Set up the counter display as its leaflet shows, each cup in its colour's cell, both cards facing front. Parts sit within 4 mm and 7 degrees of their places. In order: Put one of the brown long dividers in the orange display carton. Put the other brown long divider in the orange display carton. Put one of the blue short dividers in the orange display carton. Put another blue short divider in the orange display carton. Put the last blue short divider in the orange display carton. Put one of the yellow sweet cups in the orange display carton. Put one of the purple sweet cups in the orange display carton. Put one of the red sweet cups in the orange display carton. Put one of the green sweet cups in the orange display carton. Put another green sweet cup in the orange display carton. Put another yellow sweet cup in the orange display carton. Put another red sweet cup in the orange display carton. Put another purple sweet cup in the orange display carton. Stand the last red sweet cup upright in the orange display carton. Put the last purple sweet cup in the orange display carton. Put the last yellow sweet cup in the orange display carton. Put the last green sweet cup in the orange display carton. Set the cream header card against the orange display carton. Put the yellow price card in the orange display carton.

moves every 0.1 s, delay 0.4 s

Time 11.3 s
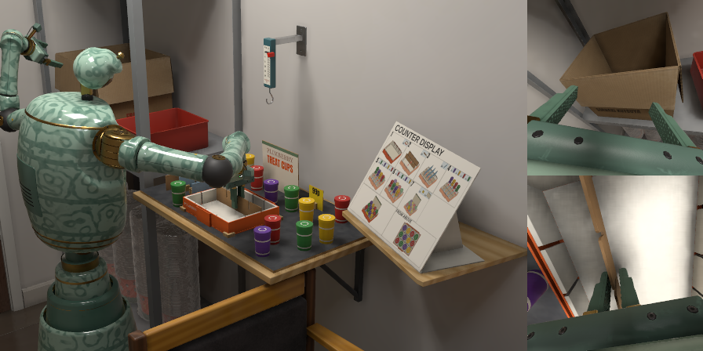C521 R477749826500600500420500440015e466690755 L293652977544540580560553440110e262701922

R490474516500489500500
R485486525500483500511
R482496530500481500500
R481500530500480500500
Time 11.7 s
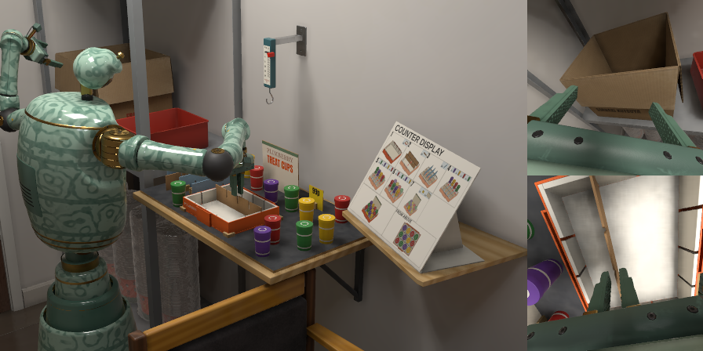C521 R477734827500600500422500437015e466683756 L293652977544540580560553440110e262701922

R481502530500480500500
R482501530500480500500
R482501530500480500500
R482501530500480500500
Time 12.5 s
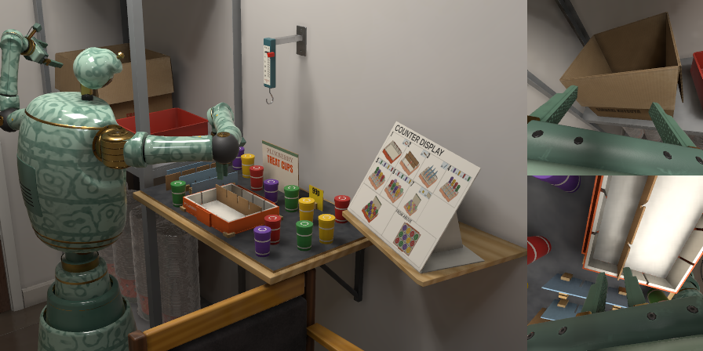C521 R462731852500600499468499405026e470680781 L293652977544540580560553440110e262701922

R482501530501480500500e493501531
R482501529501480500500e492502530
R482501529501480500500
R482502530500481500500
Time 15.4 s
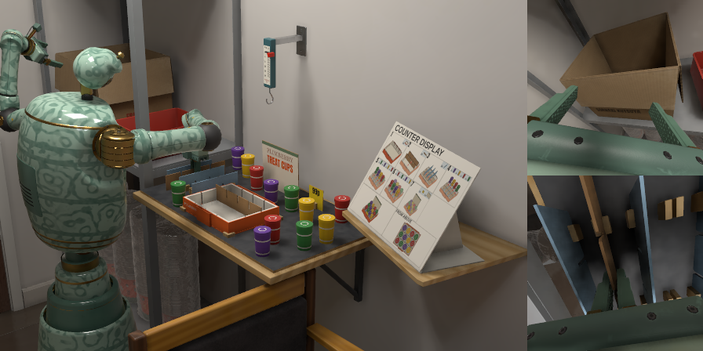C521 R437750894499600499560500420002e454687825 L293652977544540580560553440110e262701922

R500461499
R500460498500501500500
R502460493500504500500
R505462486500508500500e507479487
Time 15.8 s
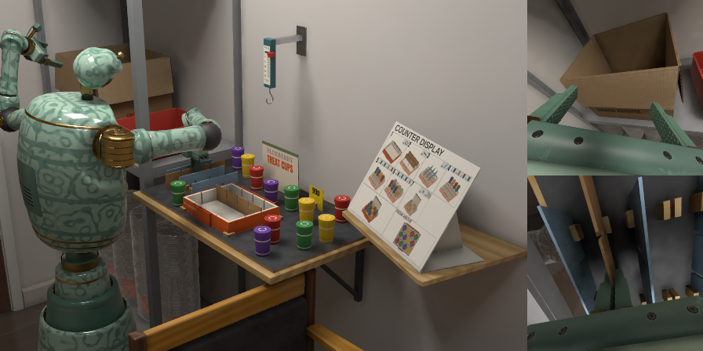C521 R437745894500600500560500420003e454683825 L293652977544540580560553440110e262701922

R508470477500513500500e512487479
R511480469499517500500e515493473
R513490466499519500500
R513497465500520500500
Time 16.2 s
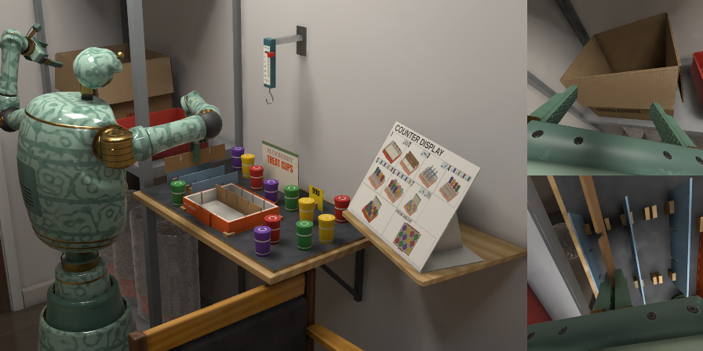C521 R438728892500600500557500418003e456672822 L293652977544540580560553440110e262701922

R512501465500521500500
R512501465499520500500
R513501465499520500500
R513501465499520500500
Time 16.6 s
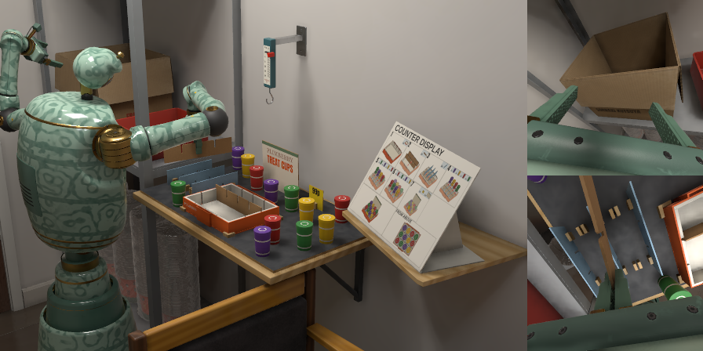C521 R443721880500600501535500406003e463671809 L293652977544540580560553440110e262701922

R512502465500520500500
R512502465500520500500
R512501465499520500500e504508467
R512501465499520500500
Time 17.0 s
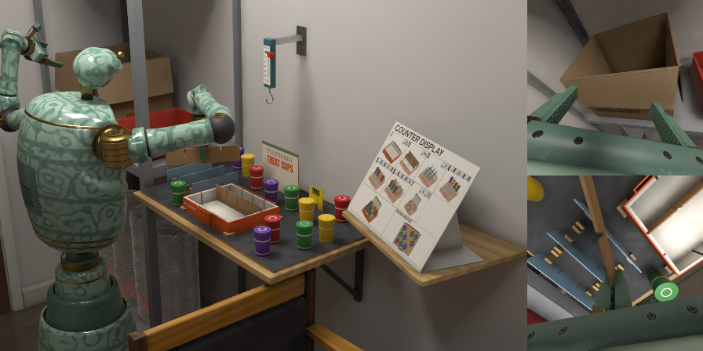C521 R448721865501600500506500400003e467673794 L293652977544540580560553440110e262701922

R512501466499520500500
R513501466499520500500
R513501465499520500500
R513501465500519500500
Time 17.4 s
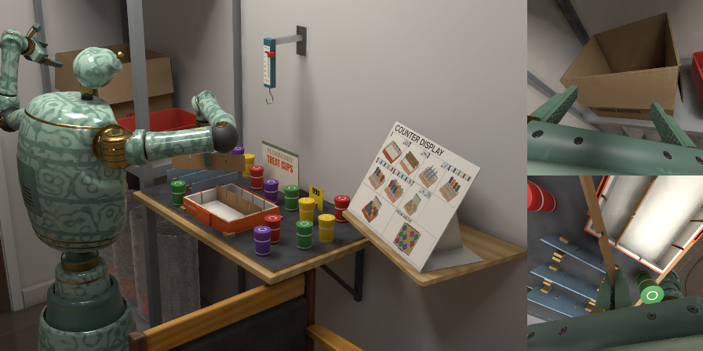C521 R453722850501600500476500403003e469676779 L293652977544540580560553440110e262701922

R512501466500519499500
R512502465499520499500
R512505465499520500500
R511510468499518500500
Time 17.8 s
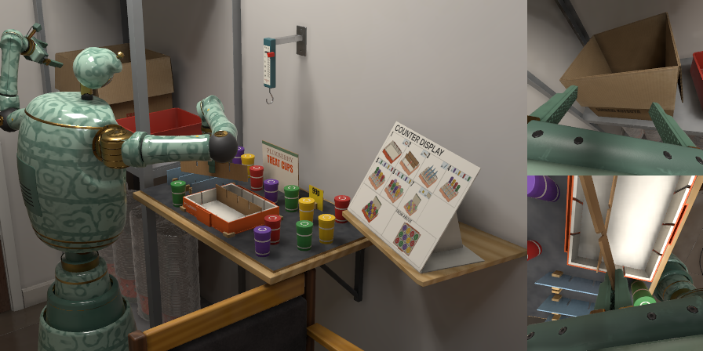C521 R458723835501600499448500414003e468677763 L293652977544540580560553440110e262701922

R508518478499513500500
R504522488500507500500
R501515496
hold
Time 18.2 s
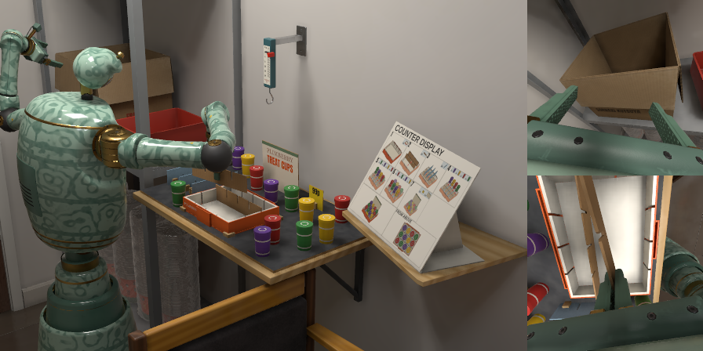C521 R463725821501600499426500433003e464679749 L293652977544540580560553440110e262701922

hold
hold
R500507500
R500514499
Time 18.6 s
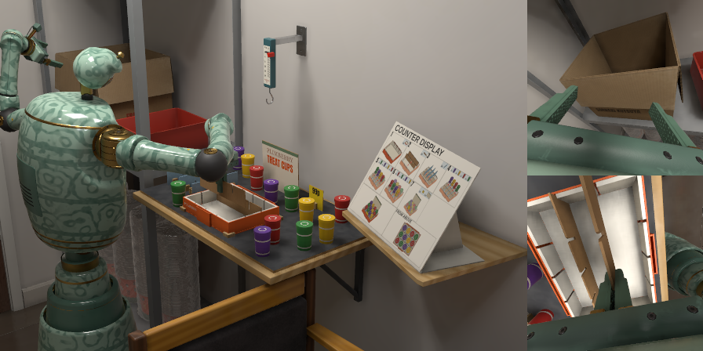C521 R465731816501600498420500440003e462682745 L293652977544540580560553440110e262701922

R500513499
R500509499
R500507500
R500505500
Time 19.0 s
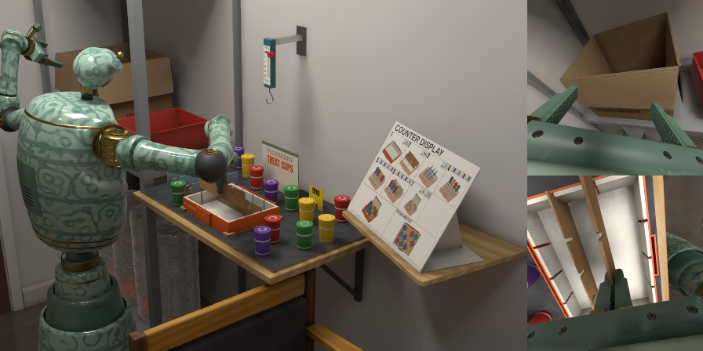C521 R465734816501600498420500440003e462683745 L293652977544540580560553440110e262701922

R500503501
R500503501
R499504501
R499505500
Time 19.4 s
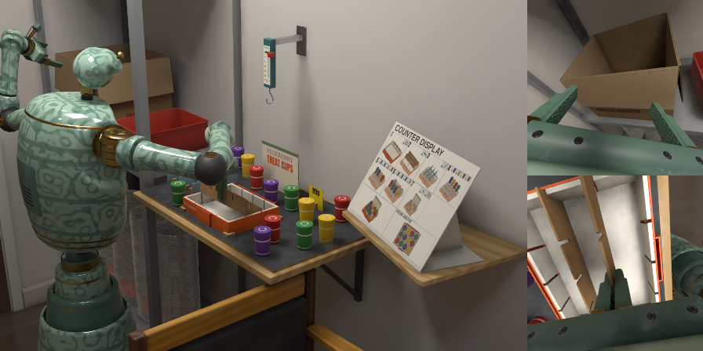C521 R465738816501600499420500440003e462685745 L293652977544540580560553440110e262701922

hold
R500501500
hold
hold
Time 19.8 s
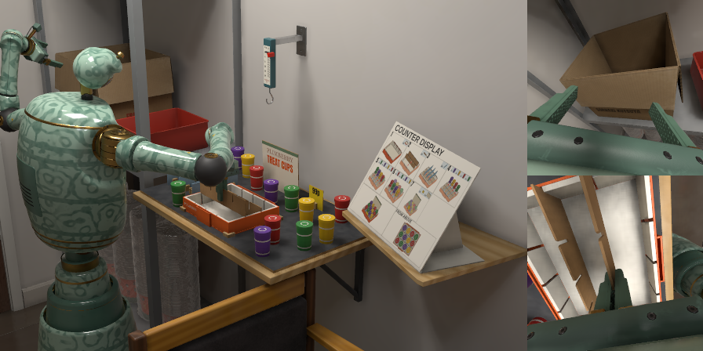C521 R465739816501600498420500440003e462685745 L293652977544540580560553440110e262701922

R500508499501500501500
R500517499
R500520499501500501500
R500518500
R499513500
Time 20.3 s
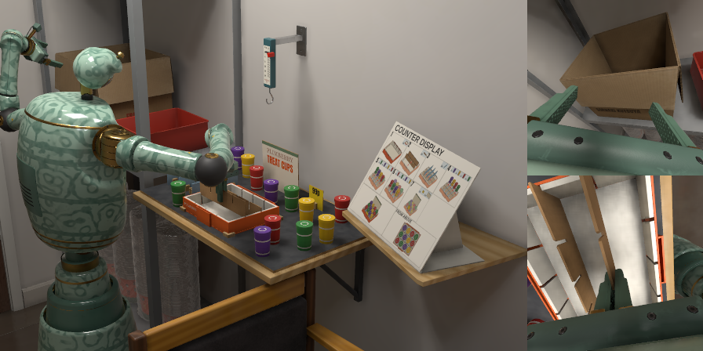C521 R465740816501600499420500440003e462686745 L293652977544540580560553440110e262701922

R499507500
hold
R500500500501500500512
hold
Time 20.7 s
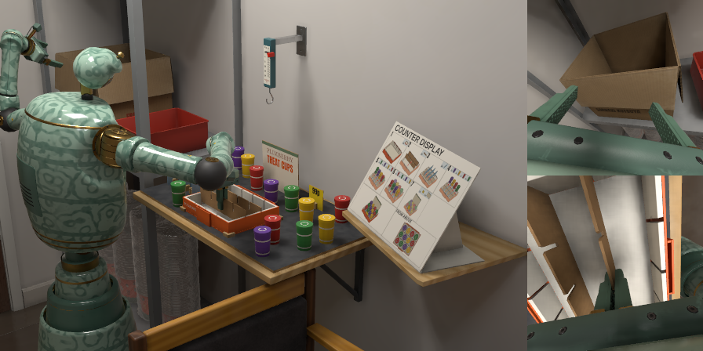C521 R465748816500600499420500440003e461689745 L293652977544540580560553440110e262701922

hold
R500500500
R500497500
R500484499
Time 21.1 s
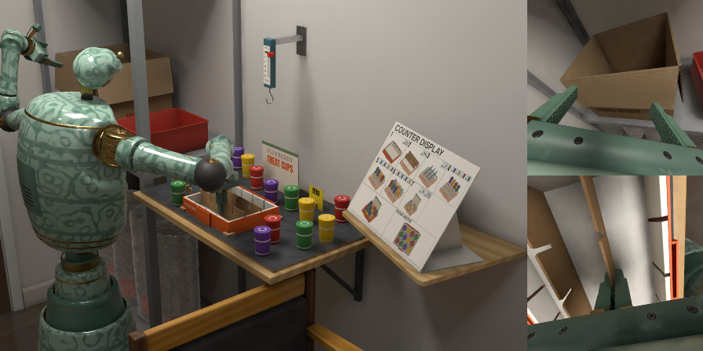C521 R465749816501600500420500440015e461689745 L293652977544540580560553440110e262701922

R500468500
R498460503
R496458507499500500500
R491461515
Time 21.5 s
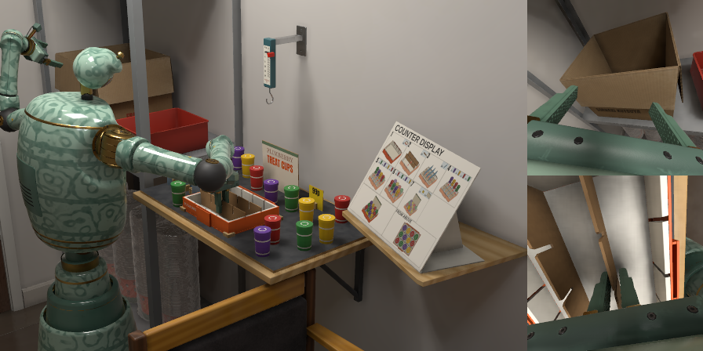C521 R465748816500600500420500440015e461688744 L293652977544540580560553440110e262701922

R488466520
R491479515
R496492506
R499499500
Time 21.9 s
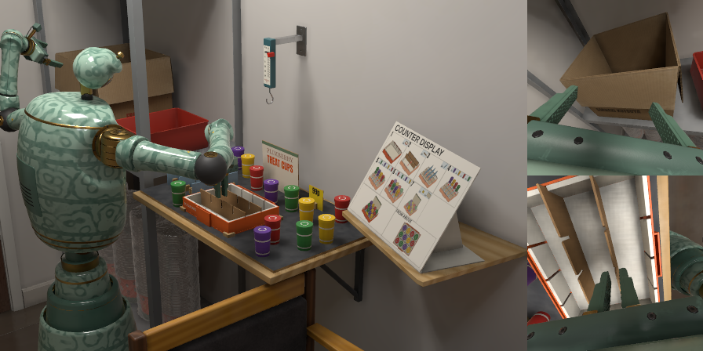C521 R464731818501600500420501440015e463682748 L293652977544540580560553440110e262701922

hold
hold
hold
B502497502
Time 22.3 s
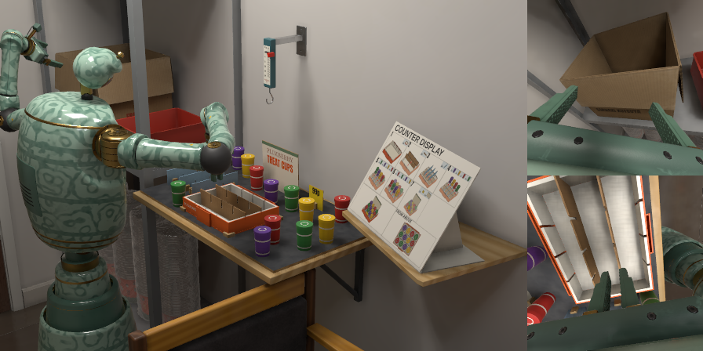C521 R461724823500600499420500440015e465680753 L293652977544540580560553440110e262701922

B508488507
B516478512
B520473515
B519473515
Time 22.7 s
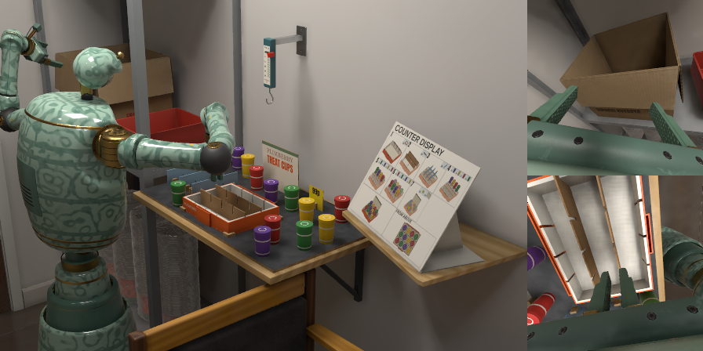C521 R461724823500600499420500440015e466680753 L293652977544540580560553440110e262701922

B514480512
hold
hold
hold
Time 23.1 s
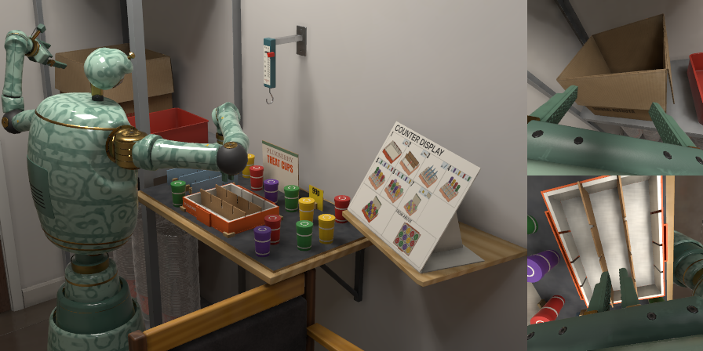C521 R473724823500600500423500436015e480680753 L300652970541540582562553443110e270701914

hold
hold
hold
hold
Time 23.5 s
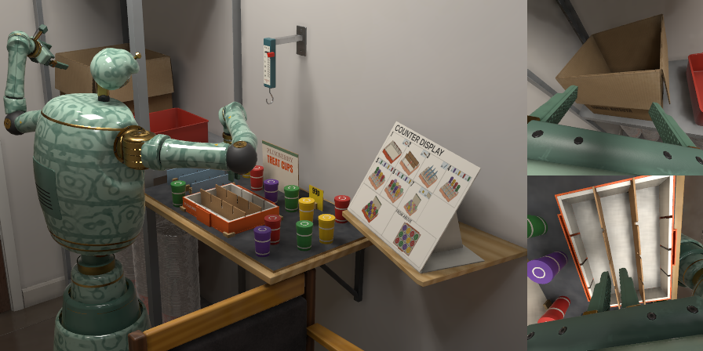C521 R475724824501600500423500436015e483680754 L299652969540540582563553443110e271701913

R492501511500492500511
R486504521500484500500
R483505526500480500500
R482504527500480500500
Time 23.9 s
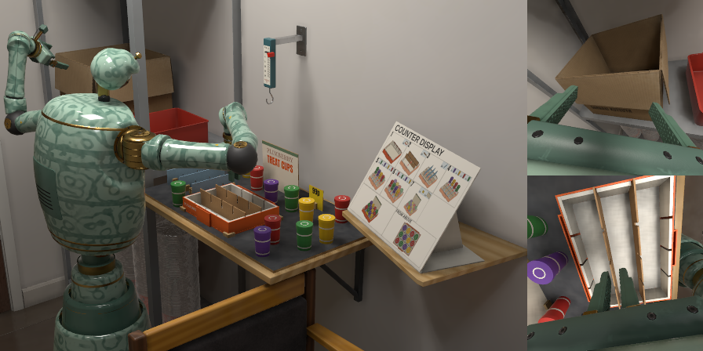C521 R475724824500600500423500436015e483680754 L300652969540540582563553443110e271701913

R482504526500480500500
R482504526501480500500
R482504526501480501500
R482504526500480501500
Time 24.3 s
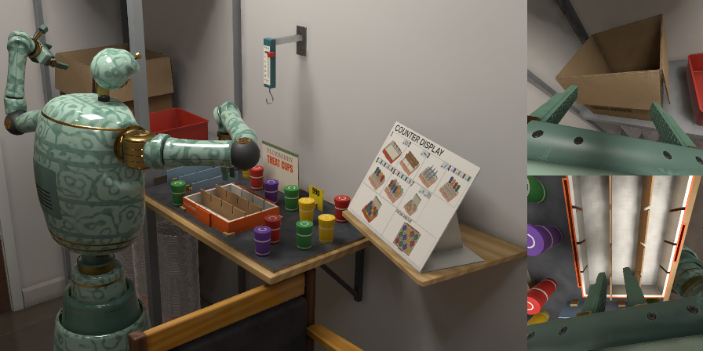C521 R469726834501600499443500418026e486680765 L300652969540540582563553443110e271701913

R482504525500481500500
R483504526501481500500
R483504526501480500500
R483505526501480500500
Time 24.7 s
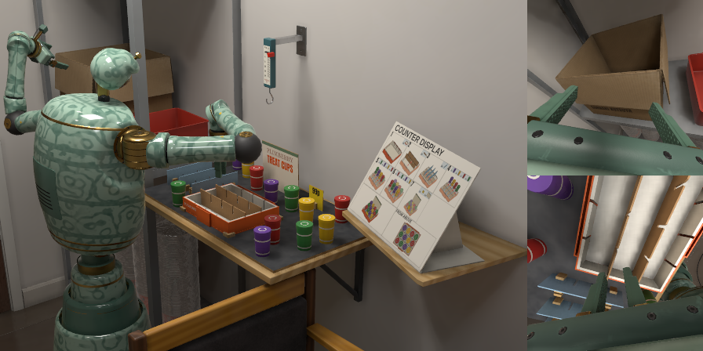C521 R461728845500600499470499405026e486679779 L300652969540540582563553443110e271701913

R483504526501480500500
R482504526500480500500
R482504525500481500500
R482504525501481500500e490503528
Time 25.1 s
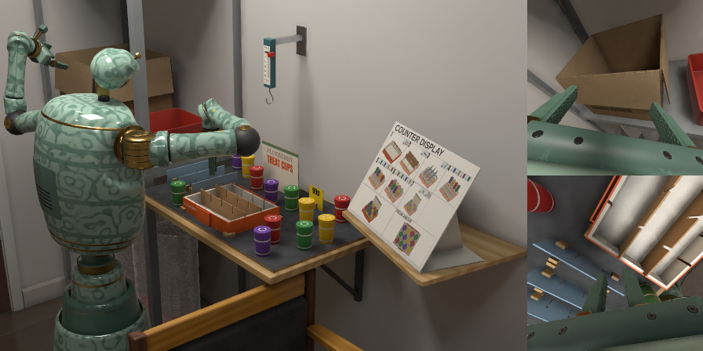C521 R454730857500600500498500400026e485678792 L300652969540540582563553444110e271701913

R483504526501480500500
R483505526500480500500
R483504526500481500500
R483504524501482500500
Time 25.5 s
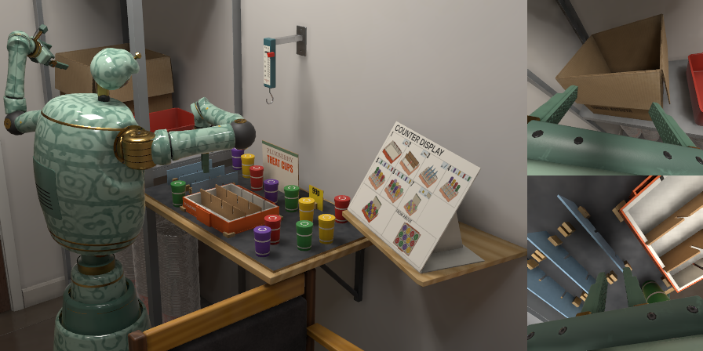C521 R447732868500600500527500404026e481678805 L300652969540540582563553443110e271701913

R487502518501486500500
R493501510501491500500
R497501504
R499500501
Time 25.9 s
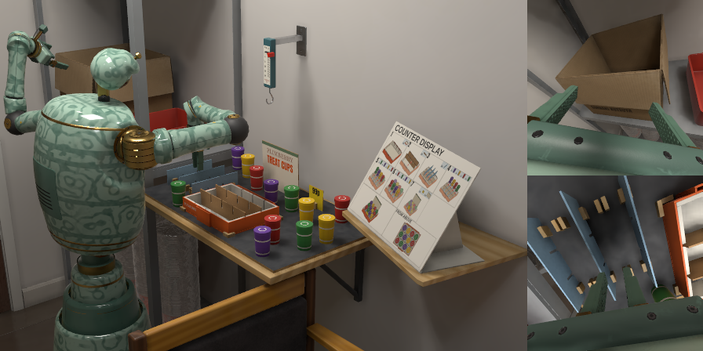C521 R440734879500600499553499415026e475677817 L300652969540540582563553443110e271701913

hold
hold
hold
hold
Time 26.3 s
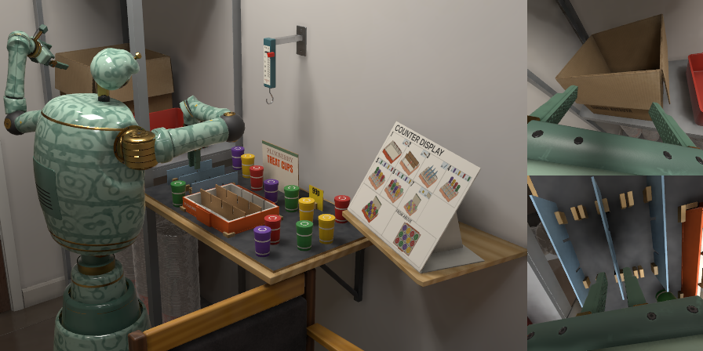C521 R438734882500600500560500420026e473677820 L300652969540540582563553443110e271701913

hold
hold
R501500499
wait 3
R506510504
R512521509
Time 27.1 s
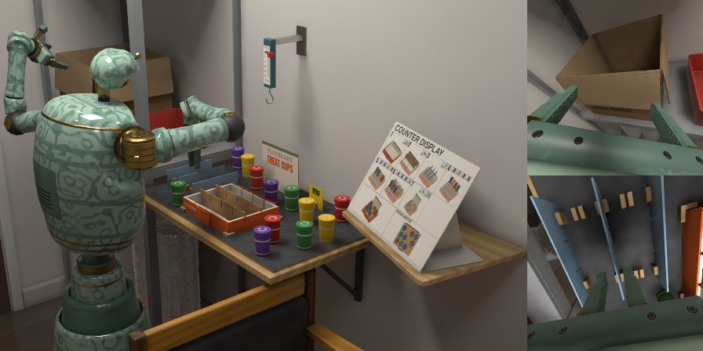C521 R438734882500600500560500420026e473677819 L300652969540540582563553443110e271701913

R513528509
R511529507
R506524504
R503516502
R501508501
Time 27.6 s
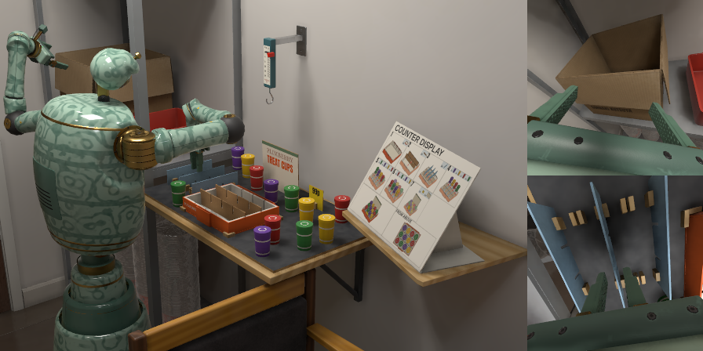C521 R441740884500600500560500420026e473681820 L300652969540540582563553443110e271701913

R500503501
R500501500
hold
hold
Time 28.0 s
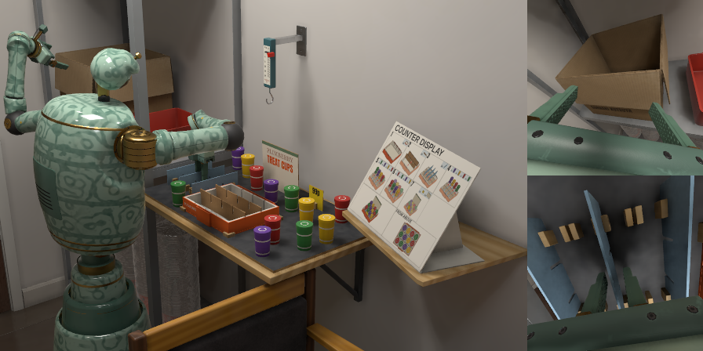C521 R444749886500600500560500420026e472686821 L300652969540540582563553443110e271701913

R500499500500500500474
Re500504499
hold
hold
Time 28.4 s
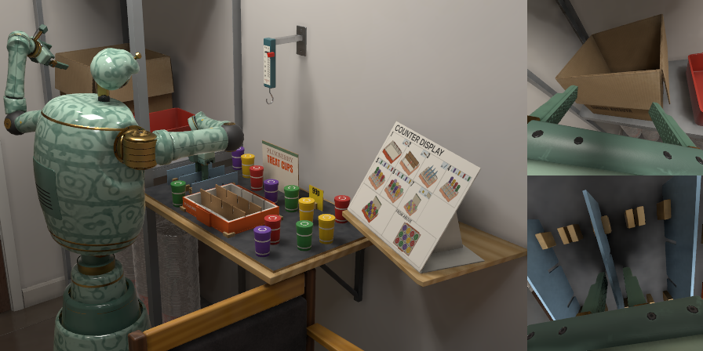C521 R444750886500600500560500420026e472686821 L300652969540540582563553443110e271701913

R500497499
R500484499
R500469499
R501461497
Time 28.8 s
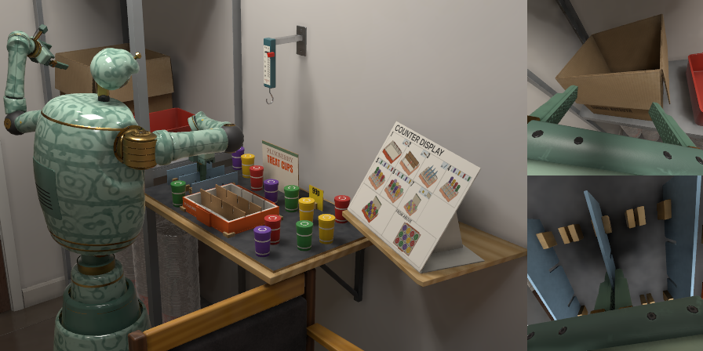C521 R444750886500600500560500420002e472687821 L300652969540540582563553443110e271701913

R503459494
R507462484
R511467473
R517477460
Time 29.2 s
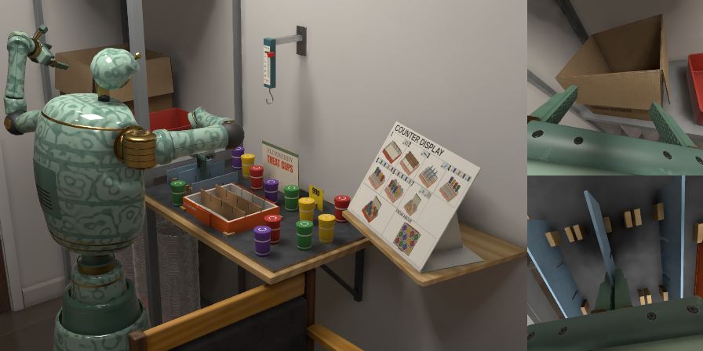C521 R444741886500600500560500420002e473680820 L300652969540540582563553443110e271701913

R521486452e520494455
R523492447e519499449
R523495446499500499500
R523496446500500499500
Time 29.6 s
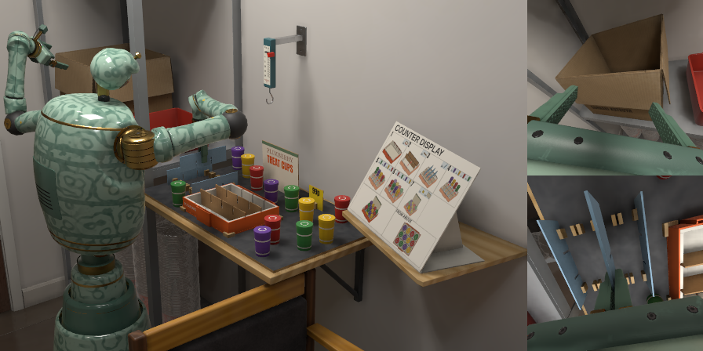C521 R447726878500600501560501420002e478671809 L300652969540540582563553443110e271701913

R523496446
R523496446
R523497446499500499500
R522499447
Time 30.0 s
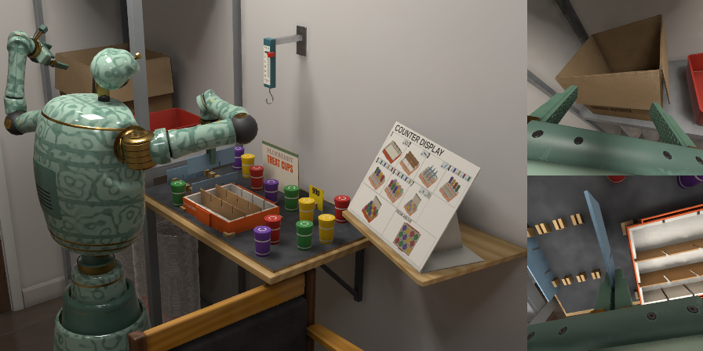C521 R457723855501600501560500420002e485670786 L300652969540540582563553443110e271701913

R521504451
R514514466
R507522482
R503517493
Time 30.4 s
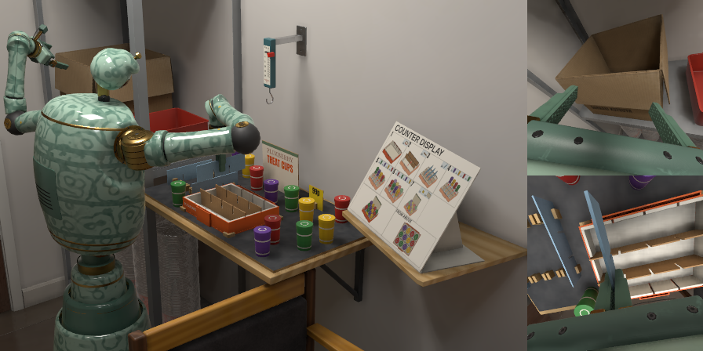C521 R466721833502600502560501420002e484670760 L300652969540540582563553443110e271701913

hold
hold
R500500500
hold
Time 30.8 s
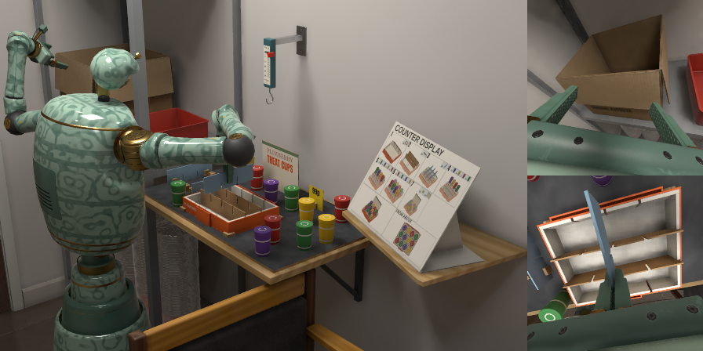C521 R471727821502600501560500420002e481674749 L300652969540540582563553443110e271701913

hold
hold
R500500500
hold
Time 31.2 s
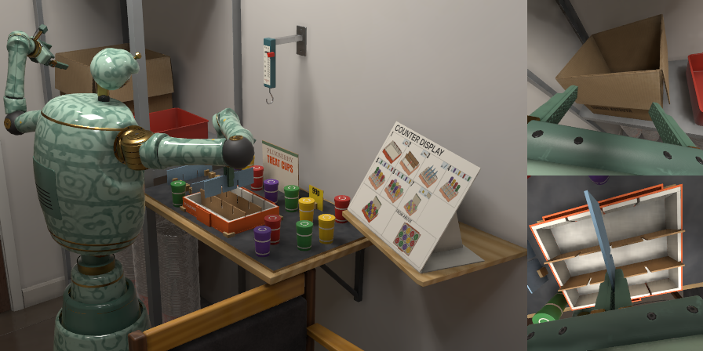C521 R471728820502600501560500420002e481674749 L300652969540540582563553443110e271701913

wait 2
R499507500
R499514500
R500514500
R500510500
R500508500
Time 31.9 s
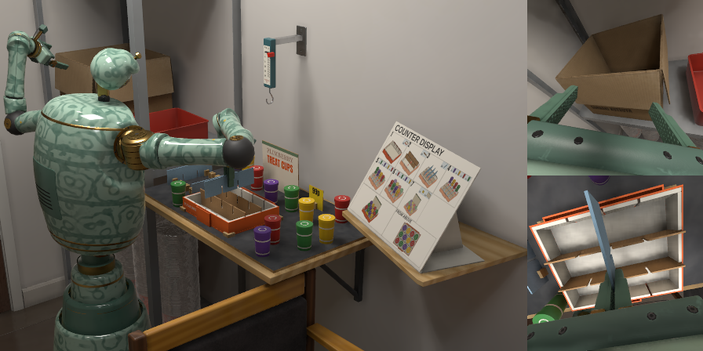C521 R471729821502600501560500420002e481674749 L300652969540540582563553443110e271701913

R499507500
R500507500
R500507500
R500506499
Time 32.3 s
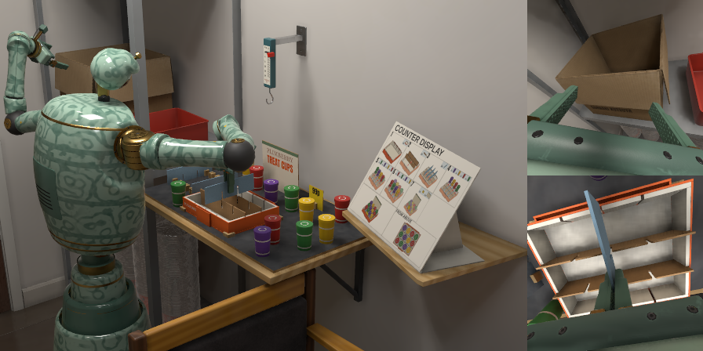C521 R471734821502600501560500420002e482676749 L300652969540540582563553443110e271701913

R500505499
R499503500
R499502500
R499503500
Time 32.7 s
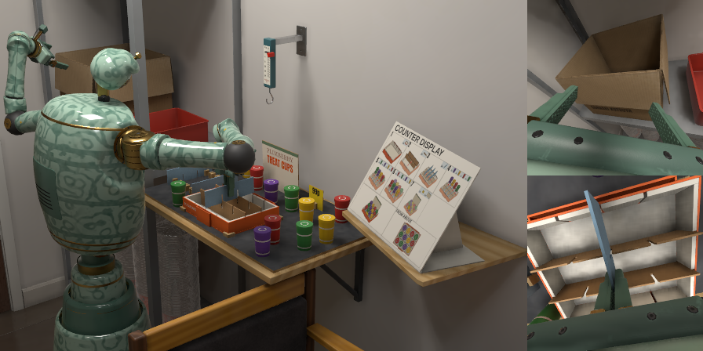C521 R471737821502600501560500420002e482678750 L300652969540540582563553443110e271701913

R499504499
hold
hold
R500500500
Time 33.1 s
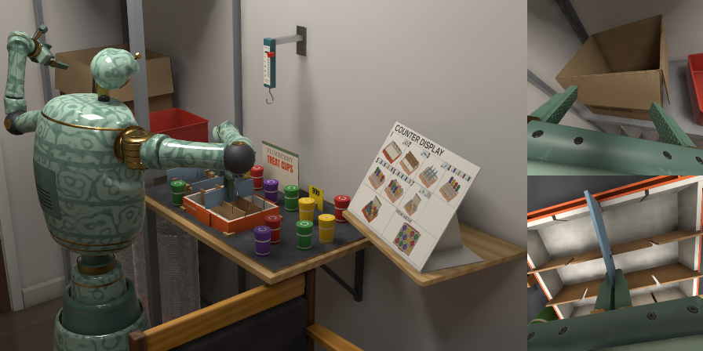C521 R471739821502600501560500420002e482678750 L300652969540540582563553443110e271701913

hold
R500501500
R500508500500500501500
R500517500499500502500
R500520500
R500518500
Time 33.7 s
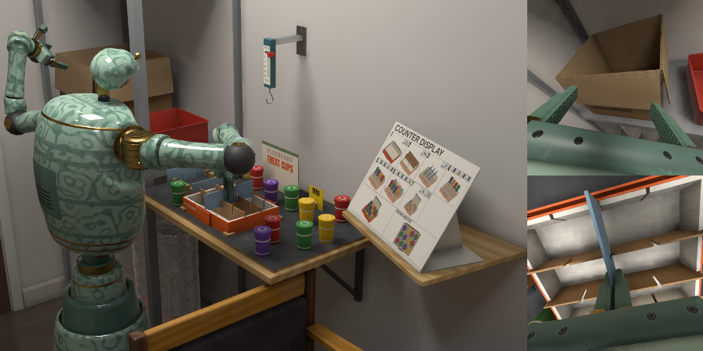C521 R471740821502600501560500420002e482679750 L300652969540540582563553443110e271701913

R500512500
R500507499
hold
R500501500500500500513
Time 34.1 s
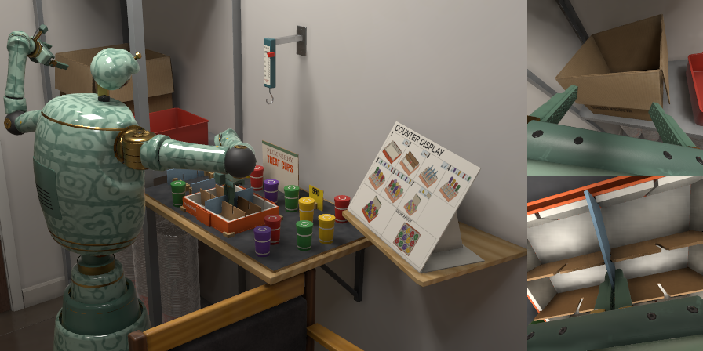C521 R471747821500600500560500420002e482682751 L300652969540540582563553443110e271701913

hold
hold
hold
R499497499
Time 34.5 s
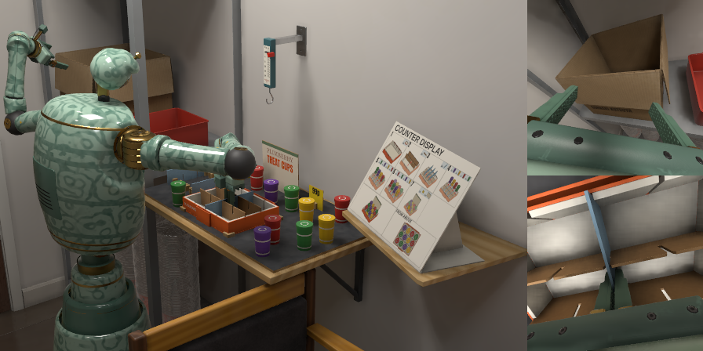C521 R471749821500600500560500420014e482683751 L300652969540540582563553443110e271701913

R500483499
R500468500
R499461502
R496462507500500500511
